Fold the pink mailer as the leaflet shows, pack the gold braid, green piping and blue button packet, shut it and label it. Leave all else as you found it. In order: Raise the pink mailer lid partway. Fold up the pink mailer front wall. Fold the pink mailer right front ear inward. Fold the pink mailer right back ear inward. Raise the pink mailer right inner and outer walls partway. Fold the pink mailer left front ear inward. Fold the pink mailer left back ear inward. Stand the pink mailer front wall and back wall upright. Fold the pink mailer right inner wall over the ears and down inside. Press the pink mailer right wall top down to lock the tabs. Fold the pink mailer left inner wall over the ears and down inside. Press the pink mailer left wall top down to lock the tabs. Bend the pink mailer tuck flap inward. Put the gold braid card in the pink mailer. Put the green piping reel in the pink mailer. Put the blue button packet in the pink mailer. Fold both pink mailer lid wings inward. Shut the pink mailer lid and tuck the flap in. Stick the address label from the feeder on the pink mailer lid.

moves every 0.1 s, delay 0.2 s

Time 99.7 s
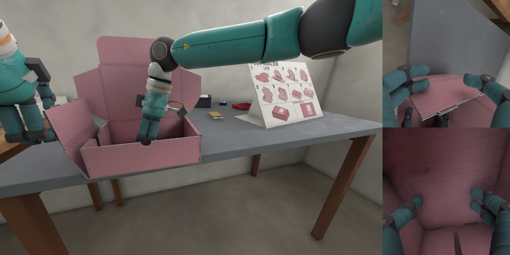C521 R469546334472596491516496401075t500454645i512545647m488546647e556483319 L431524316474581553465441573047t500533629i512468631m488469630e381479250

L510512507501518500500e495501492
L505509505501514500500
L502504503500507500500m500499500
L500502501m500499500
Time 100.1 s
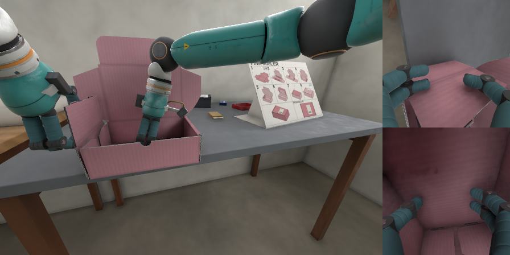C521 R469546334472596491516496401075t500454645i512545647m488546647e556483319 L437529319487581558483441579047t500533629i512468631m488469630e380479248

Ri500500501
hold
Lm500498500
Ri500501501
L499502502
Lm500499501
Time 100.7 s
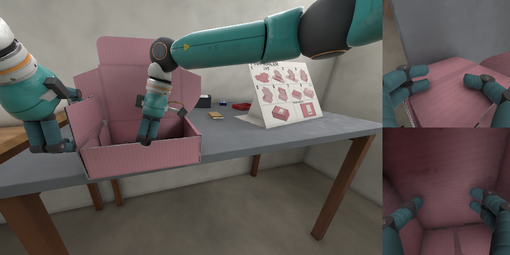C521 R469546334472596492516496401075t500454645i512545646m488546647e556483319 L438529320489581558486441580048t500533629i512468631m488468630e380479247

hold
hold
L497499501496507508500
L493497501493514516500
L492496503495520519500
